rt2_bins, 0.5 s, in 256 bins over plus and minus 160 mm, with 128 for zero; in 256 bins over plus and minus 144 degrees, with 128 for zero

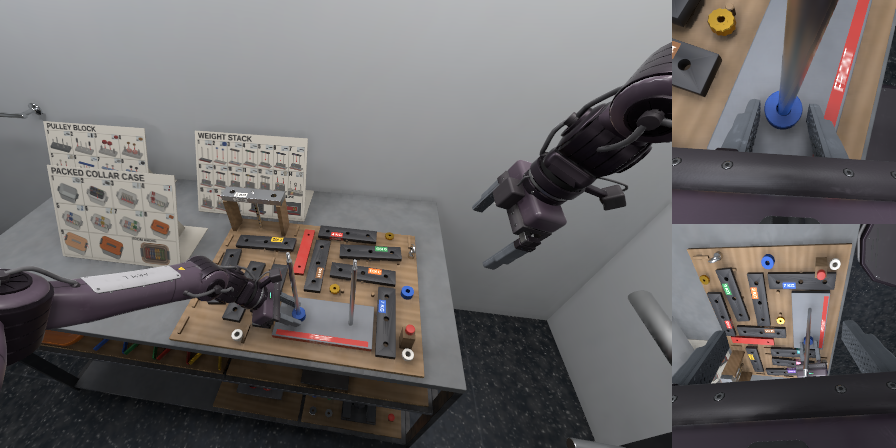R 470 -295 396, 21 23 -95, -97 20 -17, 110. L 532 72 52, 3 -65 -76, -100 -4 0, 45. Base. Camera 138 -7 761, 71 -5 -70, -7 -100 0

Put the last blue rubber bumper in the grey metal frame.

0 155 139 49 135 128 120 143 118 173 193 132 127 129 152 128 128 128
